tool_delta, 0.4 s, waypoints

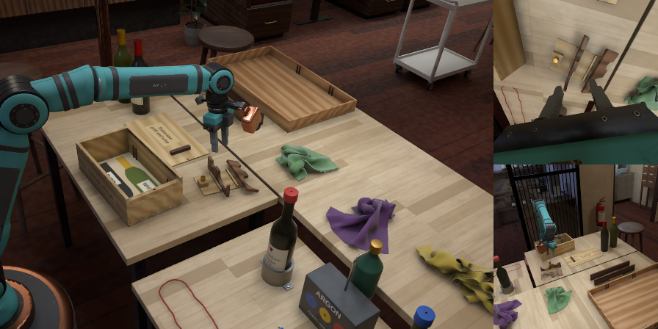R -8 913 1320, 10 99 -13, 50 6 86, 49. Base. Camera 1063, 5 60 80, 100 -9 0

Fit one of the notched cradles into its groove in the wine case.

R480563536506520446553 B500500500
